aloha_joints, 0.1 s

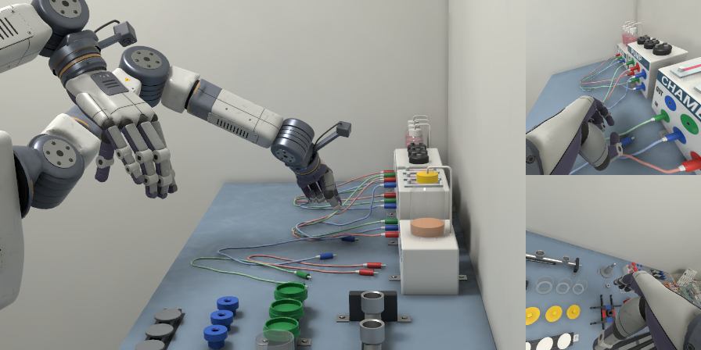R joints 124 8 -79 95 -92 101 -93, 444 76 345, 0 0 -100, 100 0 0, 96, tips 15 -12 123, 21 106 124, 4 106 125, -13 107 122, -28 104 102. L joints 42 117 -74 89 64 -56 131, 235 835 73, 33 24 -91, 60 -80 1, 5, tips 17 -33 106, 18 -61 108, 6 -45 72, -10 -40 64, -21 -38 58. Torso joints 625. Base. Camera 1240 -638 614, -61 75 -25, 78 62 -5
[0.727, 2.047, -1.289, 1.560, 1.114, -0.981, 2.290, 0.05, 0.017, -0.033, 0.106, 0.018, -0.061, 0.108, 0.006, -0.045, 0.072, -0.010, -0.040, 0.064, -0.021, -0.038, 0.058, 2.171, 0.135, -1.377, 1.662, -1.598, 1.761, -1.622, 1.00, 0.015, -0.012, 0.123, 0.021, 0.106, 0.124, 0.004, 0.106, 0.125, -0.013, 0.107, 0.122, -0.028, 0.104, 0.102, 0.625, 0.000, 0.000, 0.000]

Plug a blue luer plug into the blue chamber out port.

[0.737, 2.095, -1.397, 1.676, 1.016, -0.919, 2.440, 0.07, 0.017, -0.032, 0.106, 0.018, -0.062, 0.108, 0.006, -0.045, 0.072, -0.010, -0.040, 0.065, -0.021, -0.039, 0.058, 2.171, 0.133, -1.378, 1.660, -1.598, 1.761, -1.622, 1.00, 0.015, -0.012, 0.123, 0.021, 0.106, 0.124, 0.004, 0.106, 0.125, -0.013, 0.107, 0.122, -0.028, 0.104, 0.102, 0.625, 0.000, 0.000, 0.000]
